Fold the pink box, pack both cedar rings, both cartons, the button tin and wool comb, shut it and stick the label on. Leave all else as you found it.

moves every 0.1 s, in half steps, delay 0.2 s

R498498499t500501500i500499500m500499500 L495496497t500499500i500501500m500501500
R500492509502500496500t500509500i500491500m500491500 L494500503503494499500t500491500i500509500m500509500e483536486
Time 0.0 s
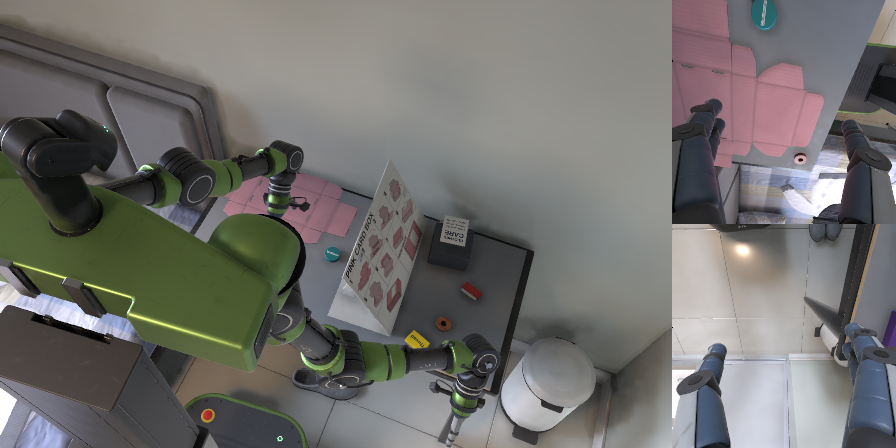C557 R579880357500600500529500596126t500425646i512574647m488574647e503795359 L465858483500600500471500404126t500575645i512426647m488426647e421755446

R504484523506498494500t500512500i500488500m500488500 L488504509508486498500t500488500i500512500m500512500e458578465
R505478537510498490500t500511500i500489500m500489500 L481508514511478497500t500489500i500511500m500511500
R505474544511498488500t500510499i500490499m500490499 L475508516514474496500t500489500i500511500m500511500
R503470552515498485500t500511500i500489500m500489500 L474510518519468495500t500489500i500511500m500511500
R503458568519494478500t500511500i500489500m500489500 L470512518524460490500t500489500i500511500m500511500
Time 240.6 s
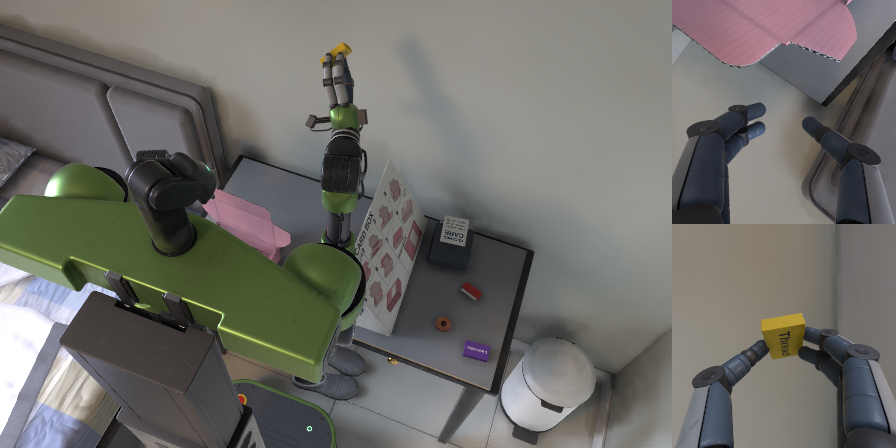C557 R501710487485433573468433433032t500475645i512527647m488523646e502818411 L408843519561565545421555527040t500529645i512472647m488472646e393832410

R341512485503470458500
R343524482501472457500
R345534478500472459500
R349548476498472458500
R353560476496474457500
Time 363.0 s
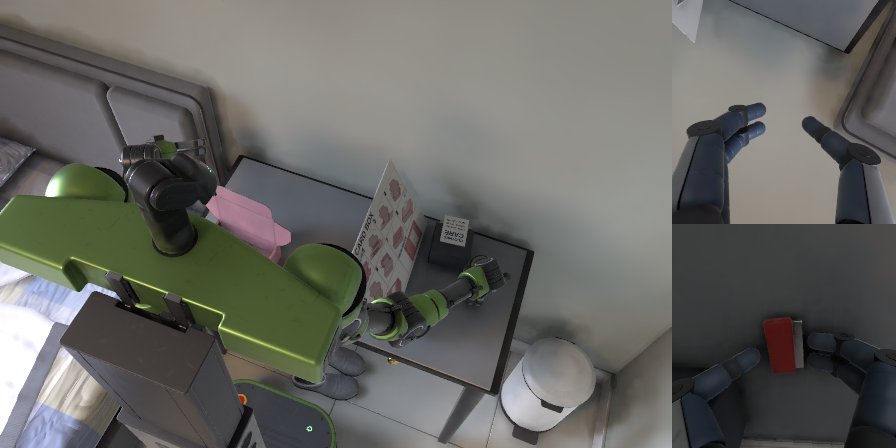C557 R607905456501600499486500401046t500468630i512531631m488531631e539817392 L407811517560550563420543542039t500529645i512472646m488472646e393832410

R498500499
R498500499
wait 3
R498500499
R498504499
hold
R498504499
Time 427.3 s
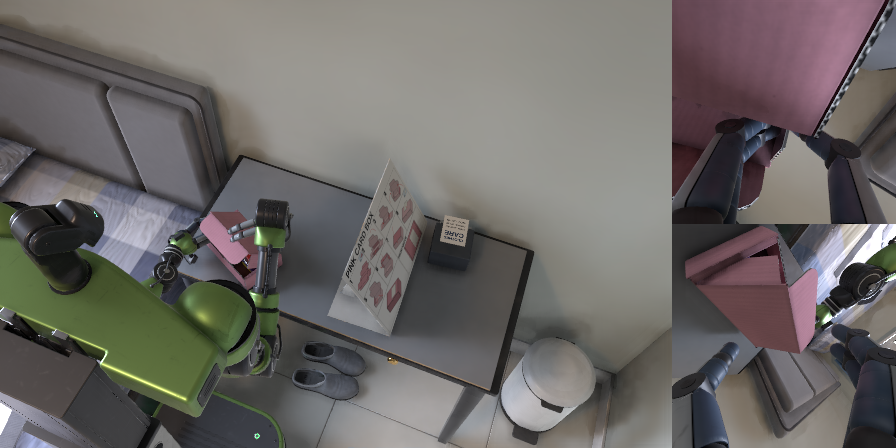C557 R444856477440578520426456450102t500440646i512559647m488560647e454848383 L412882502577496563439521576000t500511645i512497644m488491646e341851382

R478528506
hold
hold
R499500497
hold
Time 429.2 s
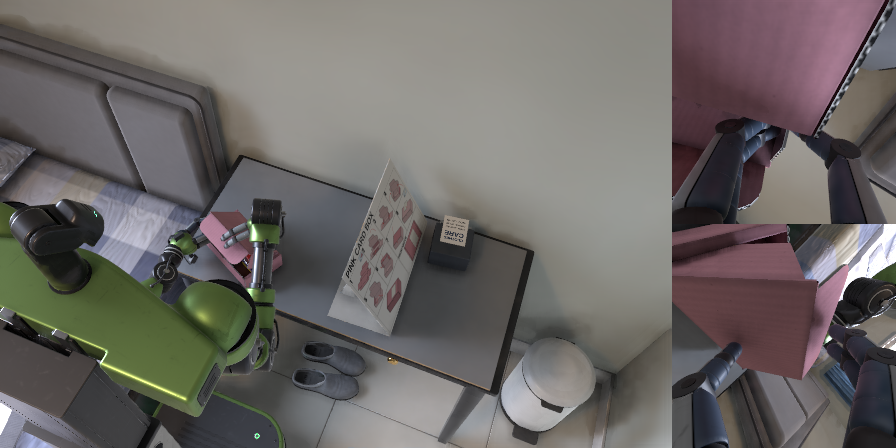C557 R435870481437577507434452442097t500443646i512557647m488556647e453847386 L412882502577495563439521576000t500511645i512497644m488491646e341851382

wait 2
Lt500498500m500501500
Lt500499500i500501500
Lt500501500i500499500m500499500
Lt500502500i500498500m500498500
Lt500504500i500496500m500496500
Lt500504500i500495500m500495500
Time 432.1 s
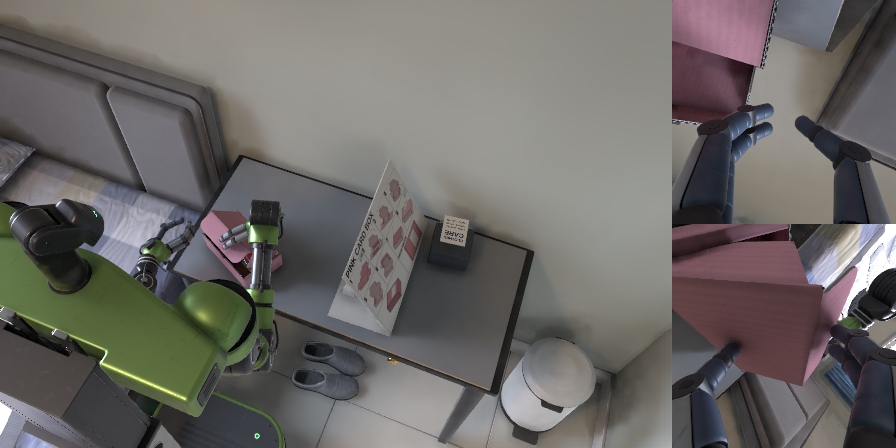C557 R434871481437577507434452442099t500441645i512558646m488557646e453848385 L390879497562496578424522562023t500521645i512480647m488480646e336847368

R495510497511498483500t500506501i500495501m500495501
R495512497512498482500t500506501i500494501m500495501
R493514496512498482500t500506500
R496514495512500482500m500497500
R496514495513500480500t500505500i500495500m500498500
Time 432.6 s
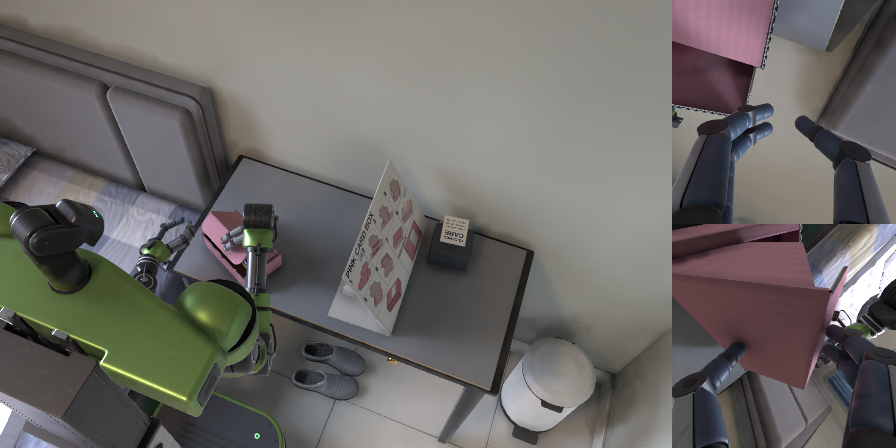C557 R434873481444582511431461439085t500448646i512552647m488550647e452848383 L390879497562496578424522562023t500521645i512480647m488480646e336847368

R496514495514500478500t500505500i500494500m500497500
R496514495514500478500t500505500
R496516495516500479500t500505500i500494500m500496500
R496518495516500479500t500505500i500494500m500496499
R494518494516500479500t500506499i500493500m500494499
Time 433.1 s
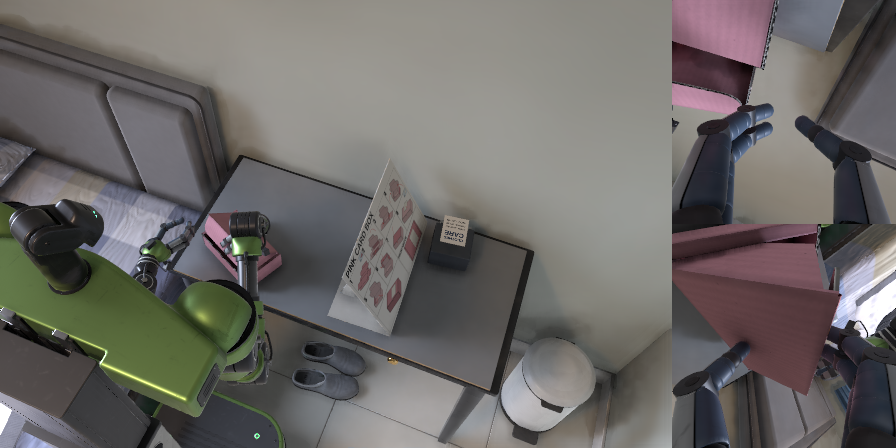C557 R433876481456588519427477436077t500453646i512548647m488546647e450850378 L390879497562496578424522562023t500521645i512480647m488480646e336847368

R496514495513500484500t500507499i500492500m500493499
R497508496t500509499i500491500m500492500
Ri500491500m500492500
Rt500506500i500495500m500495500
Rt500504500i500498500m500497500
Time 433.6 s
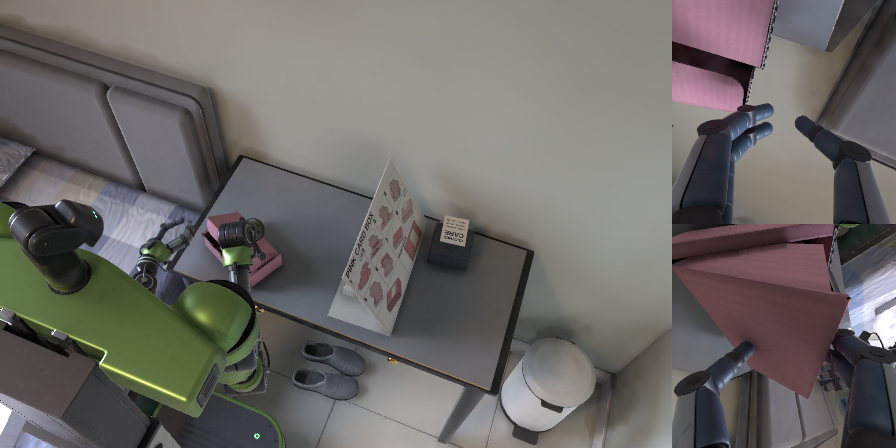C557 R433878480465590526425490434067t500458645i512543647m488541646e449851372 L390879497562496578424522562023t500521645i512480647m488480646e336847368

Rt500502500i500499500m500499500
Ri500501500
Rt500501500
Rm500499500
Rt500501500m500499500
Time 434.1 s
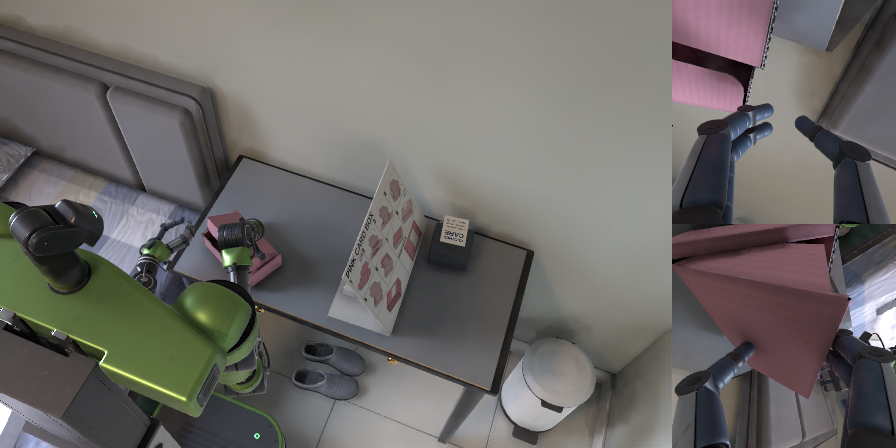C557 R433878480466590527425491434065t500458645i512541647m488540646e449851372 L390879497562496578424522562023t500521645i512480647m488480646e336847368

Rt500501500
Rm500499500
hold
R499504497501500498500t500501500i500499500m500499500
R497508494504500493500t500501500i500499500m500499500
R494512490509500489500t500498500i500501500m500501500
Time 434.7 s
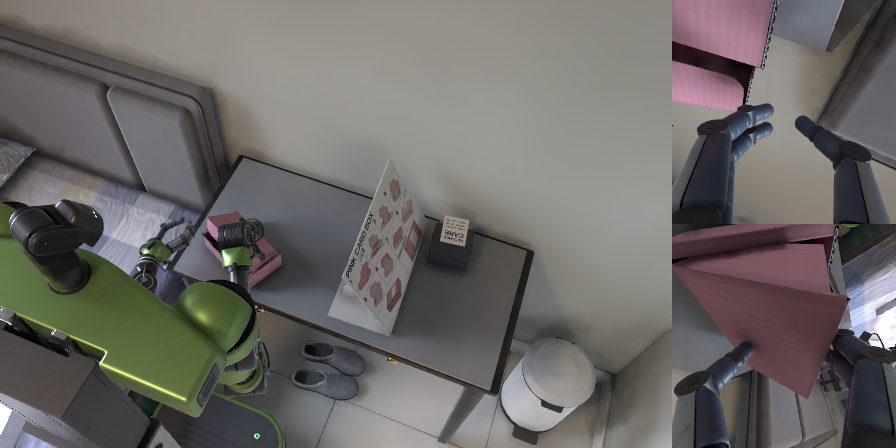C557 R433878480466590527425491434067t500458645i512542647m488541646e449851372 L390879497562496578424522562023t500521645i512480647m488480646e336847368

R492514489509500487500t500497500i500503500m500503500
R492516489512500486500t500496500i500504500m500504500
R492518489511500488500t500495500i500504500m500505500
R494518490512500486500i500503500m500505500
R494520490511500488500t500497501i500502500m500503500
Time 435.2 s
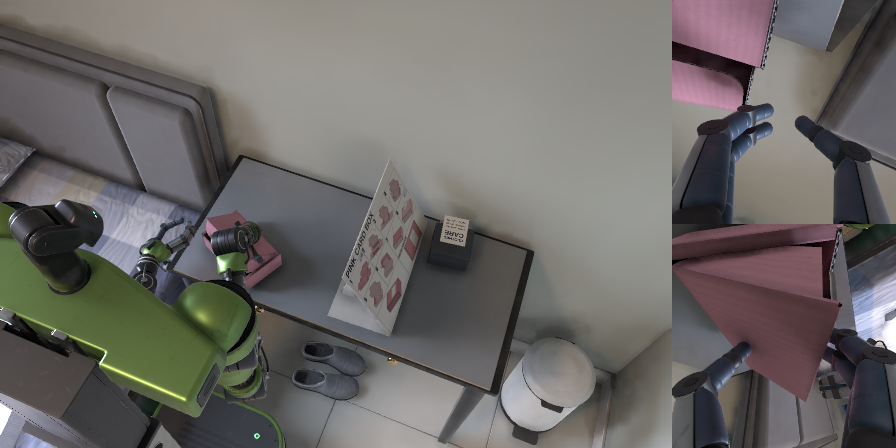C557 R432880479472591531425500434074t500454645i512546646m488544646e449852368 L390879497562496578424522562023t500521645i512480647m488480646e336847368

R495520493512500486500t500498501m500501500
R495520493511500488500
R495518493510500490500
Rt500501500m500499500
Rt500506500i500496500m500496500
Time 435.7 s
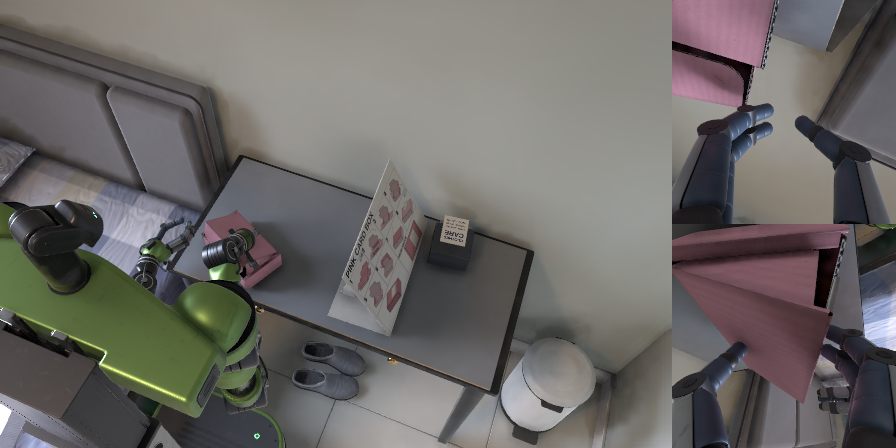C557 R431883478480590539426513434083t500450645i512551646m488548646e449852363 L390879497562496578424522562023t500521645i512480647m488480646e336847368

Rt500508500i500495500m500495500
hold
hold
hold
R503500499493502501500t500505500m500498500
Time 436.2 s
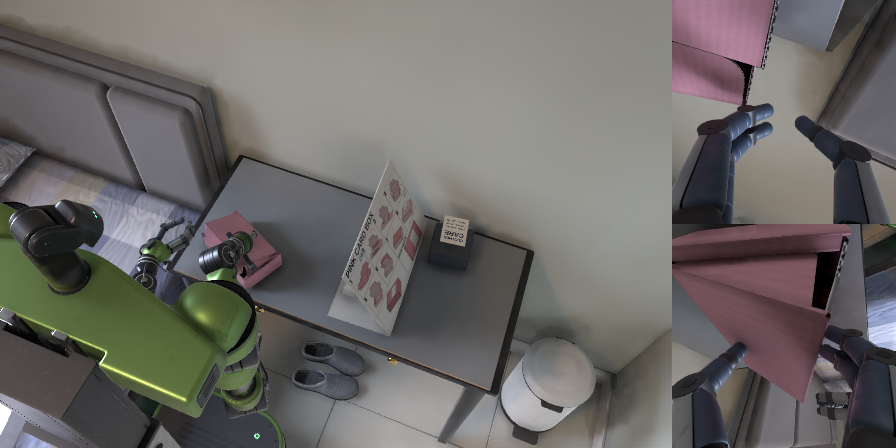C557 R431884478483589542426517435081t500450645i512550646m488546646e449852361 L390879497562496578424522562023t500521645i512480647m488480646e336847368

R504496502489502503500t500507500m500497500
R505494503488500505500
R507494504490500506500
hold
Rt500504500i500496500m500496500
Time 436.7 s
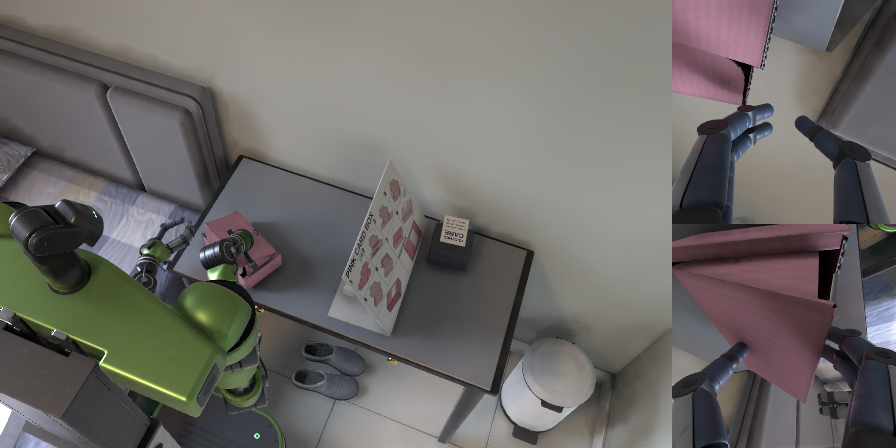C557 R431883478482590539426514434079t500452645i512549646m488546646e449852363 L390879497562496578424522562023t500521645i512480647m488480646e336847368

R501500498
R501500498
Rt500503501
Ri500497501
Rm500498500
Rt500502500
R501502498498500504500t500503500i500497500m500497500
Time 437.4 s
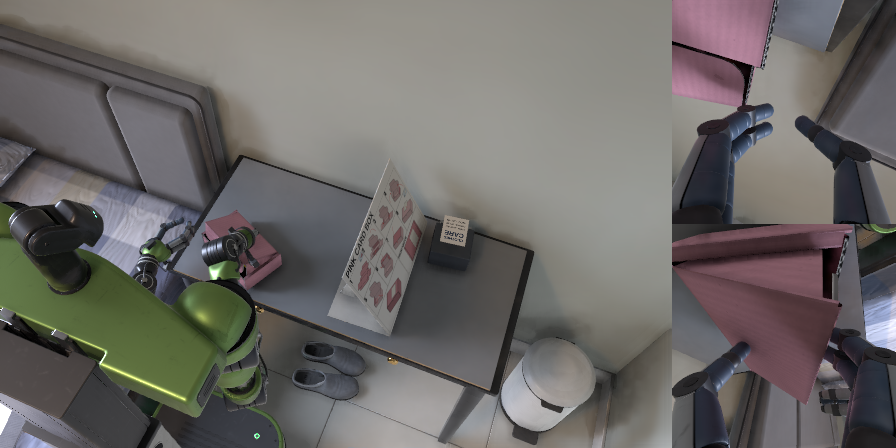C557 R431882479481591537426511434076t500453646i512548647m488545646e449852365 L390879497562496578424522562023t500521645i512480647m488480646e336847368

R503506499494500506500
R503508499492500510500
R503510499490500510500
R499514497489500512500
R497516496486500513500
Rt500506500i500495500m500495500
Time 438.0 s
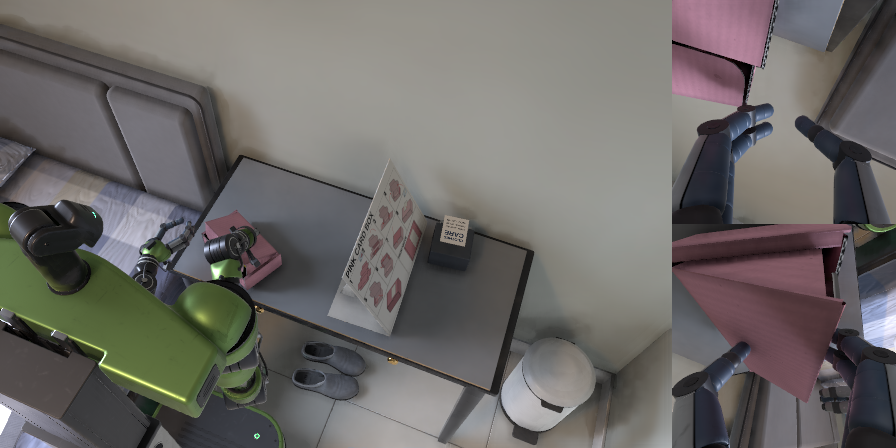C557 R432882479478591535426508434076t500453645i512548647m488545646e449852366 L390879497562496578424522562023t500521645i512480647m488480646e336847368

R499514497491500509500t500505500
R499512497i500496500m500496500
Rt500504501i500497500
Rt500503501i500498500m500497500
hold
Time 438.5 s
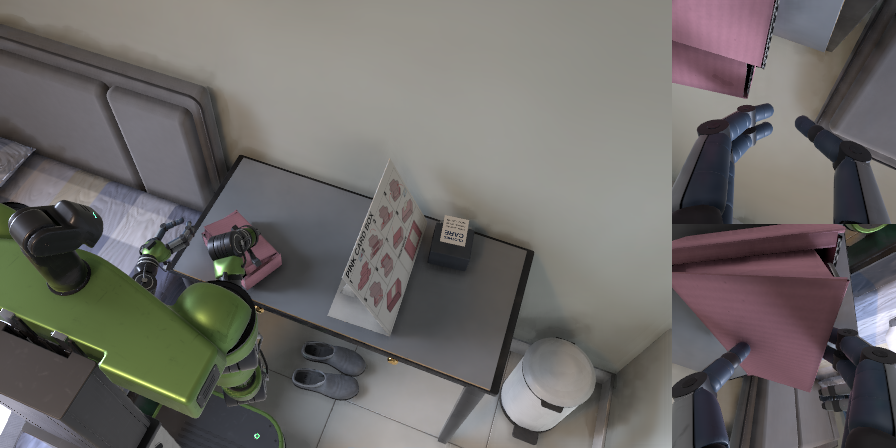C557 R431883479474591531425501433075t500453645i512546647m488545647e449852367 L390879497562496578424522562023t500521645i512480647m488480646e336847368

Ri500499500m500498500
Ri500498500m500497500
hold
R497516496490500506500t500503501i500499500m500498500
R496520495484500507500t500500501i500501500m500501500
R492522493480500512500t500497501i500503500m500504500
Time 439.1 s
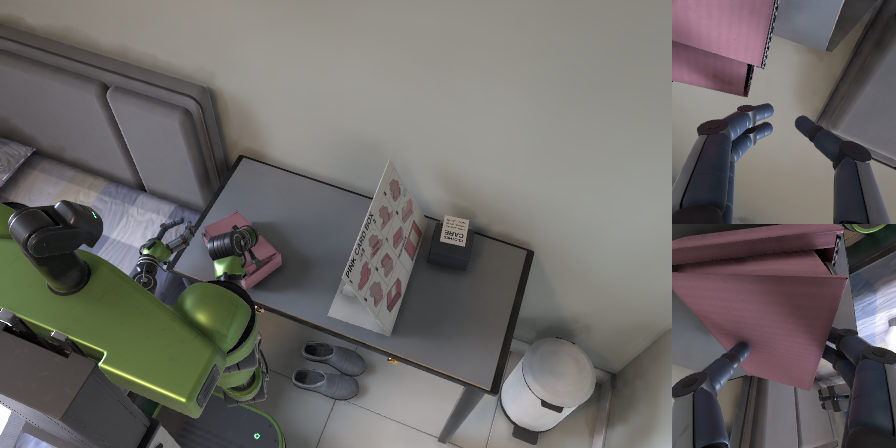C557 R431883479474591531425501433076t500453645i512546647m488545647e449852367 L390879497562496578424522562023t500521645i512480647m488480646e336847368

R491522491476500519500t500497500i500504500m500505500
R493516492480500519500t500497500m500504500
R495512493t500498500
hold
R497516494493500505500t500501501
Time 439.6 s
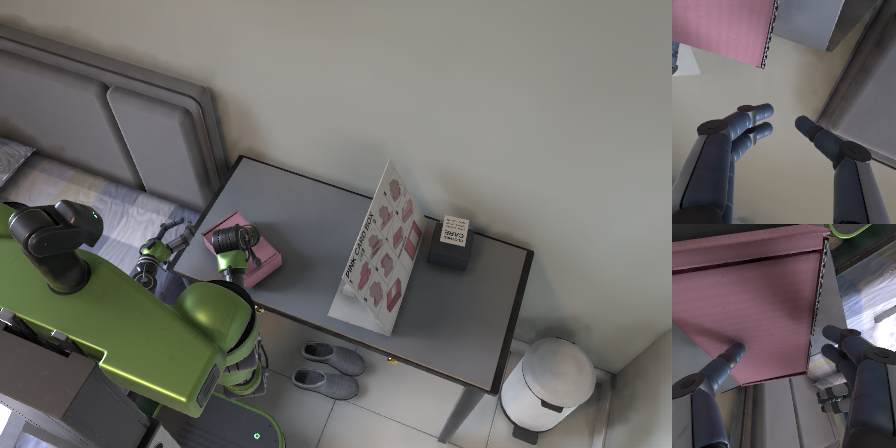C557 R430884478467592522426489434085t500447645i512550647m488550647e448851371 L390879497562496578424522562023t500521645i512480647m488480646e336847368

Rt500502501
Rt500503502
Rt500504502
hold
R499510497t500508501i500495500m500494500 L496490507502498496500t500505500i500495500m500494500
R499488497t500512500i500489500m500488500 L480462523504488489500
R506458497494502506500i500489500m500488500 L464430540507478479500
R530420499504510509500t500512500i500488500m500488500 L453404547508472468500t500502500m500498500
